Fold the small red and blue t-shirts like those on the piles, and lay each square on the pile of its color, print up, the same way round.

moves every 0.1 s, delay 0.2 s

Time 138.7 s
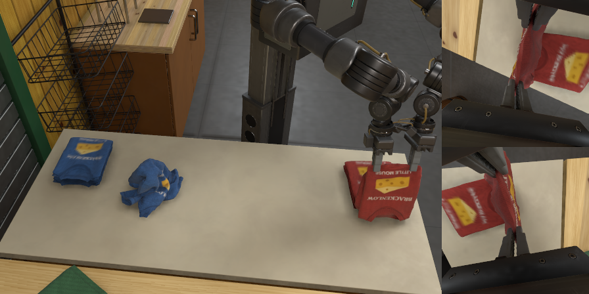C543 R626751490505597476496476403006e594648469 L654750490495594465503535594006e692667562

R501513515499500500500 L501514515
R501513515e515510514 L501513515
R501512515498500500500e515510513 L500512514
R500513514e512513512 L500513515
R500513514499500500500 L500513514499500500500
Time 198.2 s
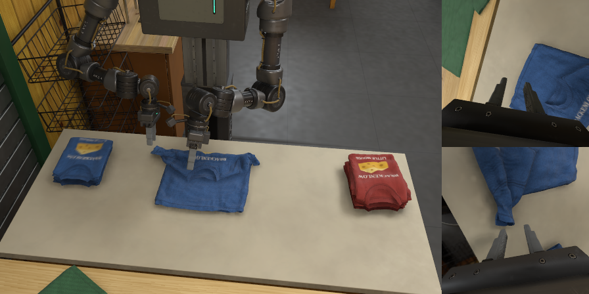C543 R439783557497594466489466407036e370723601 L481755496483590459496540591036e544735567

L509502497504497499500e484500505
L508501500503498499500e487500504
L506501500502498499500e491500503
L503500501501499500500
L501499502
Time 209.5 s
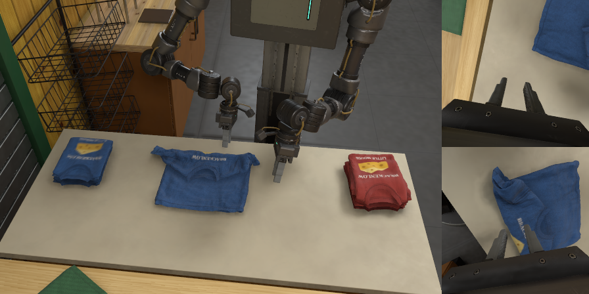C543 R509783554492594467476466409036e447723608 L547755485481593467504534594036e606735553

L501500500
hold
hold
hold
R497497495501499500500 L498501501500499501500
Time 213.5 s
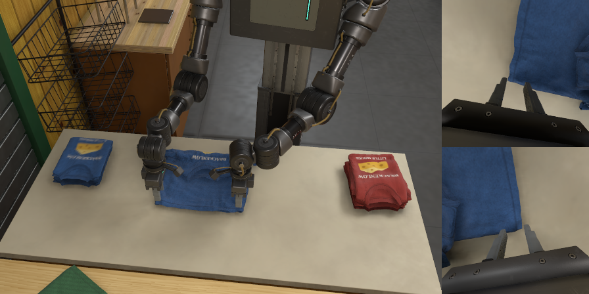C543 R452787497500600500489500401036e479726569 L521787489500600500511500599036e581716528

R500500500
hold
hold
L500501499
L500502498
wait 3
R500503500 L500503500
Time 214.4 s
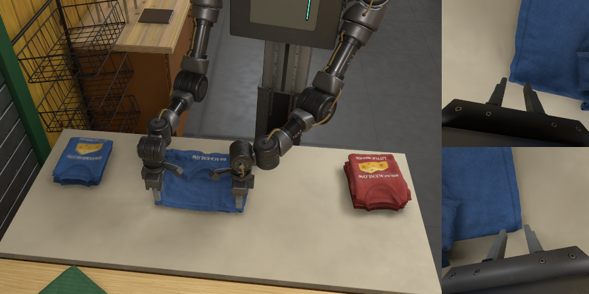C543 R452788496500600500489500401036e479726569 L521788488500600500511500599036e581716527

R499507500 L500507501
R498512500 L501511501
R498515500 L501513501
R499515500 L501514502
R499514500 L501513502
R499511501 L501510501
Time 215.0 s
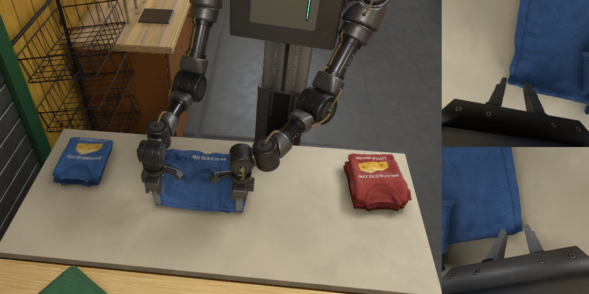C543 R451793497500600500489500401036e477725568 L521793489500600500511500599036e581715527

R500507500 L501507500
R500503500
L500501501
hold
hold
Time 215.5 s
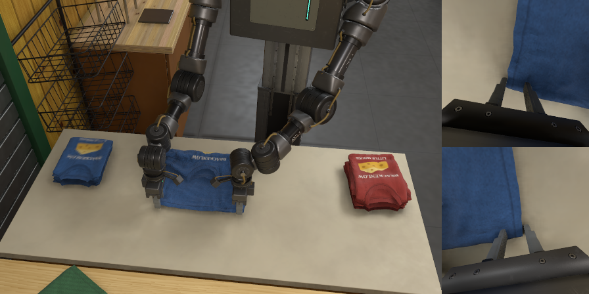C543 R451797497500600500489500401036e477725568 L521797489500600500511500599036e581715526

hold
R500501500 L500501500
R500502500 L500502500
R500503500 L500503500
R500503500 L500503500
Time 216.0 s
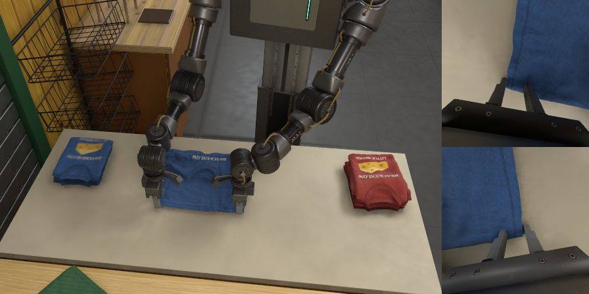C543 R451798497500600500489500401036e476725568 L521798489500600500511500599036e580715526

R500503500 L500503500
L500503500
R500503500 L500503500
hold
hold
R500504500
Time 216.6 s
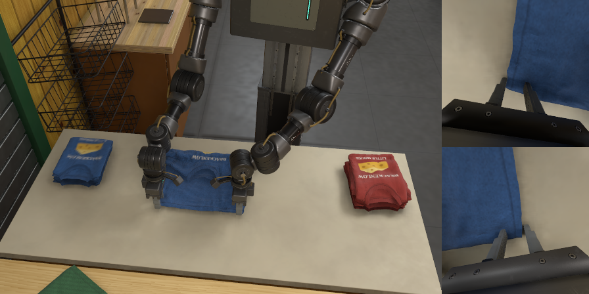C543 R451798497500600500489500401036e476724567 L521799489500600500511500599036e580714526

hold
R500503500
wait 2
R500503501500500500497 L501503500500500500496
R500503502500500500494 L501503501500500500492
L501503502
R500503502500500500496 L501503502500500499497
hold
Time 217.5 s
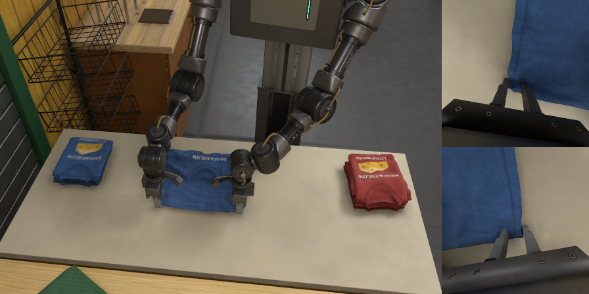C543 R451798497500600500489500401030e476725567 L521799490500600500511500599028e580714526

R500503502500500500497 L501503502500500500497
R501503503 L501503503
R501503503499500500497 L501503503501500500497
hold
R500504503500500500497 L501503503500500499497
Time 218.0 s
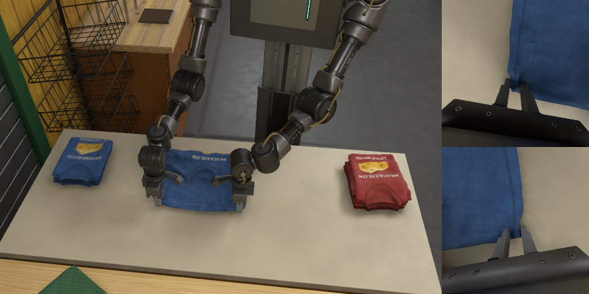C543 R451798498500600500489500401020e477726569 L521799491500600500511500599019e581715527

hold
R500503503501500500497 L501503503500500500497
R501503504
R501504503500500500497 L501503502501500500497
R500503503 L501503503
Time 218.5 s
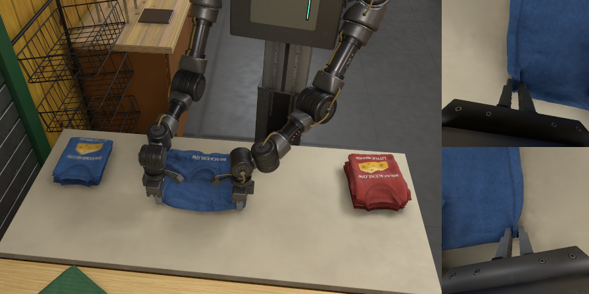C543 R451798499500600500489500401014e477726570 L521799491500600499511501599014e581716528

R500503503500500499497 L501503503500500500497
L501503503
R501504502500500500497 L501503503500500499497
R501503503
R500503503500500500504 L500503503501500500504
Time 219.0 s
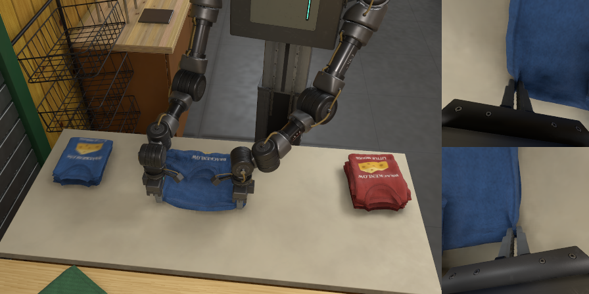C543 R452798500500600500489500401003e477727571 L522799492500600499511501599004e582717528

hold
hold
R500500500 L500500500500500500497
hold
hold
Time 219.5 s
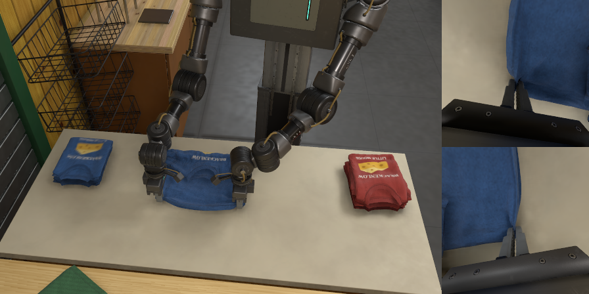C543 R451798500500600500489500401005e478727571 L521798493500600500511500599006e582717529

R500501500 L500501500500500500505
hold
L500500500500500500504
hold
L500501500
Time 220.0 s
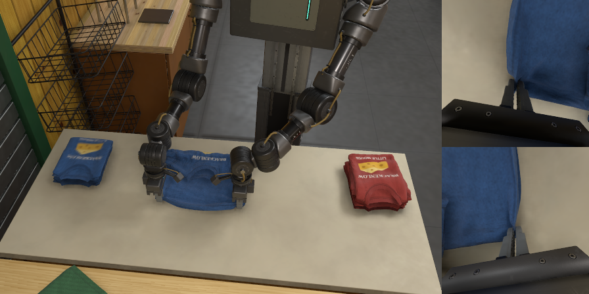C543 R451798500500600500489500401005e477727571 L521798493500600500511500599008e582717529

R500501500500500500495 L500501500500500500495
hold
hold
hold
hold
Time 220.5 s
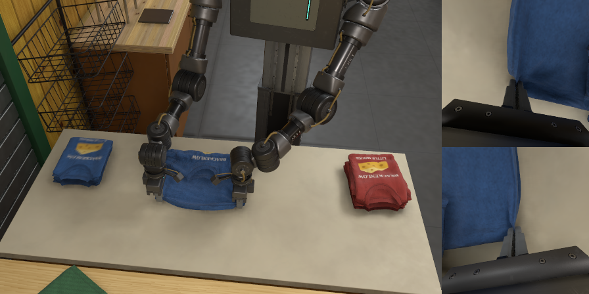C543 R451798500500600500489500401003e477727571 L521798493500600500511500599004e582717529

hold
R500498500499500500500 L500498500497500500500
R500495501498500500500 L500494500494500501500
R500490501497500501500 L501490500490500502500
R501485501496500501500 L501486500487500502500
R501481501496500501500 L501482501485500502500
R501479500495500501500 L501478500484500502500
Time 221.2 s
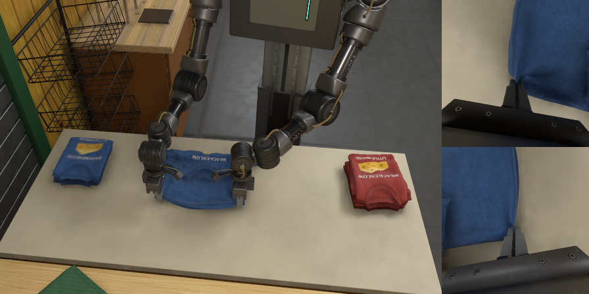C543 R451795500499600496489496401003e479729574 L522795493498599489511511599004e589722532

R500476498494500501500 L501475499486500504500
R501473498493500501500 L501471497488501505500
R504469496492499502500 L504469497491501506500
R507468495493499502500 L507468496493501506500
R509467494493500502500 L511468496495501506500
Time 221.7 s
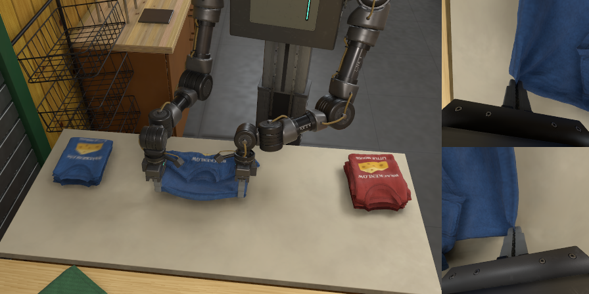C543 R452782500497599485489485402003e485732579 L522782492491593464510536593004e602725530

R510467493493500502500 L511468495495501506500
R510468493493499502500 L512468495495501505500
R511469492493499502500 L512469495495501505500
R511470492493499502500 L512469495495501506500
R512470492493499502500 L514469494495501506500
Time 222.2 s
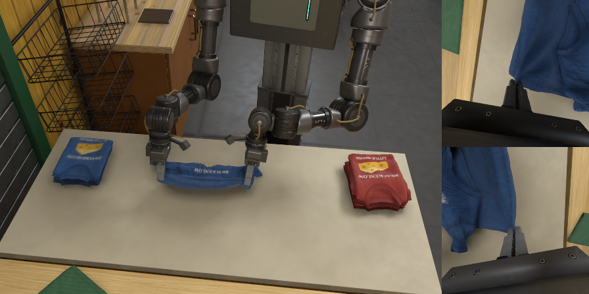C543 R457764496494596472492472404003e492732579 L528764490481588456507546589004e612728532

R512469491492499501500 L514469493495501504500
R512469489492499501500 L514470492496500503500
R513470487493499501500 L514470491496500502500
R513471485493499501500 L514471489497500501500
R514472483493499501500 L514471487497500501500
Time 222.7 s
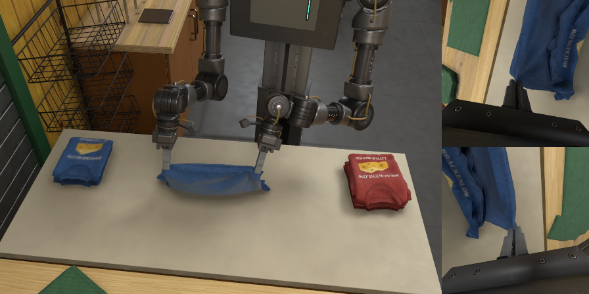C543 R463748491492591459494459409003e497731576 L535748486473582450504553585004e615732539

R514473482493499501500 L515472486496500501500
R514474482493499501500 L515473484496500501500
R515474481493499500500 L516474483497500502500
R515474480493499500500 L515475483497500502500
R514475480493499501500 L514475483496500501500
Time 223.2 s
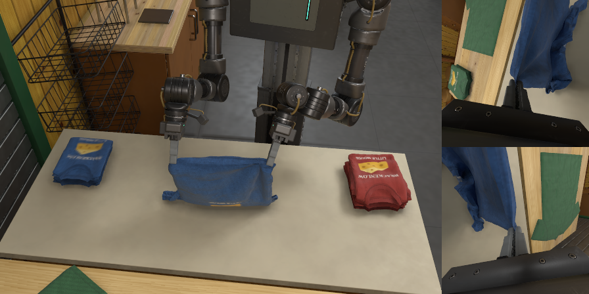C543 R471733482491585448496447415003e498729570 L543733479470578446504558581004e606733547

R515475479493499501500 L515474482496500501500
R515476479493499501500 L515475482497500502500
R515476479493499501500 L516476482497500501500e492496492
R515476479493499500500 L516476483496499501500e503496485
R517476479493498500500 L517476482495498500500e505496483
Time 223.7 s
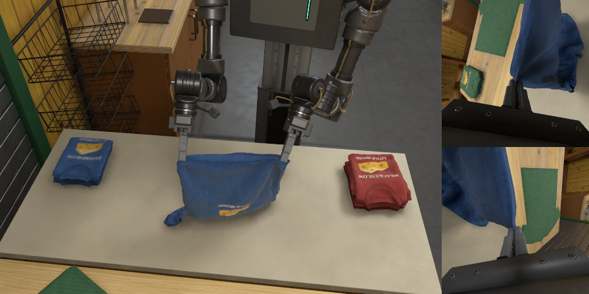C543 R479720471491578438499437422003e495725563 L551720470467575442502562578004e596731548

R518476479494498500500 L518476482494497500500e504495482
R517477479494499500500 L518477482494497499500e506495481
R517477479494499500500 L518477482494497498500
R517478479495498500500 L518477482494496498500
R517478478495498500500 L517478482494496499500
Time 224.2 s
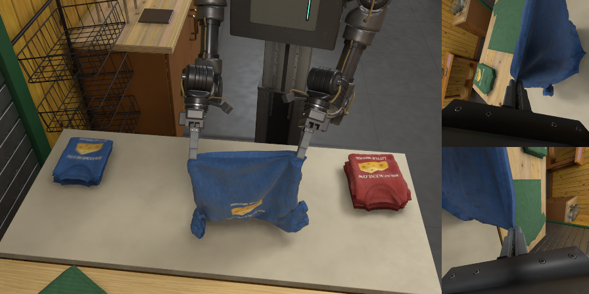C543 R488707459492570429500429430003e492719555 L560707460470569434500569572004e599728538

R518478477494498500500 L518479482494496499500
R518479478494499500500 L519479482494496499500
R518480478494499500500 L519480482494497498500
R517481478495498500500 L517481482494497498500
R515483480495498500500 L515483483495497499500
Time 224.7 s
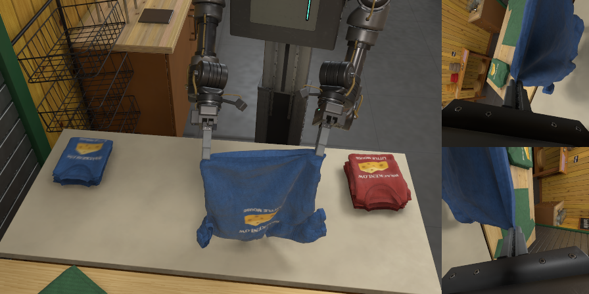C543 R498695447494563422502422437003e489711546 L570695450477562425497576564004e603725528

R514485483496499500500 L514486486496497499500
R510490488497499500500 L510490490497498499500
R506494493498499500500 L506493494497499499500
R503496497 L503496498
R500498500499500500500
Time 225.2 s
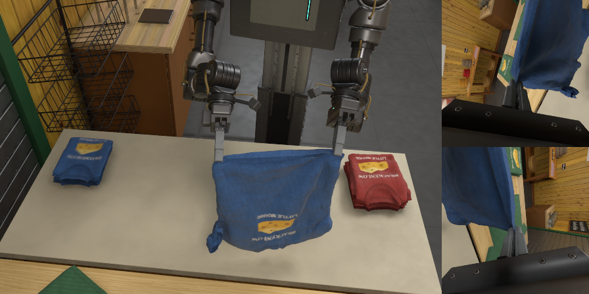C543 R505688438496558418504418442003e488705540 L577688442481557420496581559004e607722522

R500500500
hold
R500500500 L500500500
hold
hold
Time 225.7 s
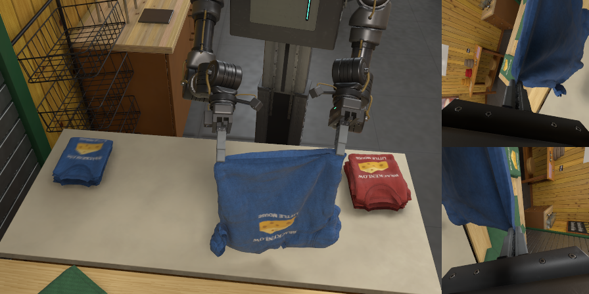C543 R505688438496557418504418443003e488705540 L577688442482556419496582558004e608722522

hold
hold
hold
hold
hold
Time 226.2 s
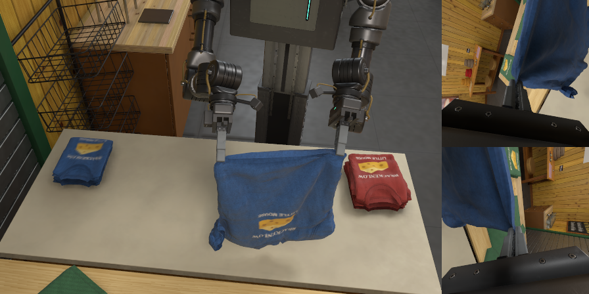C543 R505688438496557418504418443003e488705540 L577688442482556419496582558004e608722522

hold
hold
hold
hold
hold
